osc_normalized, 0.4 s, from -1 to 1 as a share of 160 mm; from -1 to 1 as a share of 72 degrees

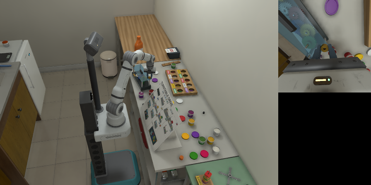R 446 409 142, 1 0 -100, 93 -38 0, 25. Base. Camera -8 -1206 1462, 16 72 -67, 98 -20 1

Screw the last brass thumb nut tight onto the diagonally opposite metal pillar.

[0.000, 0.000, 0.000, 0.001, 0.000, -0.094, 0.61, 0.000, 0.000, 0.000]
